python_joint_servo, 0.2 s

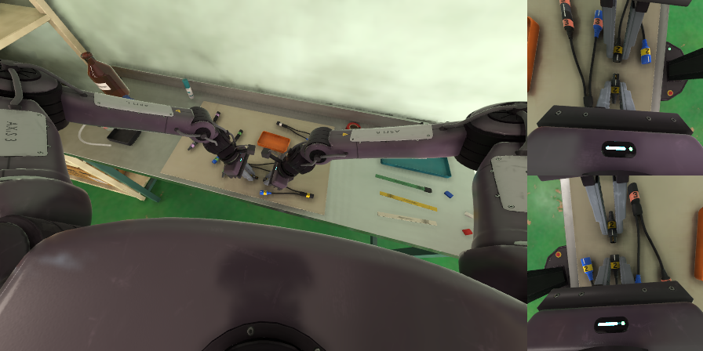R joints 86 26 -118 104 -35 -7 79, 409 37 17, 5 45 -89, 99 -11 0, 16. L joints 92 46 -126 106 -35 9 51, 416 106 17, -5 -45 -89, -99 11 0, 15. Torso joints 759. Base. Camera 119 10 628, 45 7 -89, 15 -99 0
right.servo_j([1.494, 0.445, -2.060, 1.817, -0.605, -0.120, 1.381])
right.gripper.move(0.016)
left.servo_j([1.601, 0.801, -2.191, 1.854, -0.616, 0.161, 0.893])
left.gripper.move(0.015)
torso.move(0.759)
base.move(0.000, 0.000, 0.000)

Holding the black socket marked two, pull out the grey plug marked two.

right.gripper.move(0.032)
left.gripper.move(0.000)
